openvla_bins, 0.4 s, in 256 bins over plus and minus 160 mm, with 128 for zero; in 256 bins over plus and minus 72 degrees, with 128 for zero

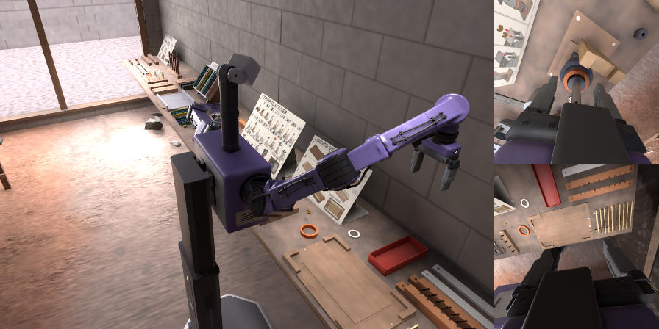R 535 36 1026, 1 85 53, 42 47 -77, 94. L -124 -155 2142, 1 85 53, -68 39 -62, 69. Base. Camera 1131, -1 -85 -52

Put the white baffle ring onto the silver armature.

128 128 128 128 128 128 255 128 93 106 128 128 128 187 128 128 128
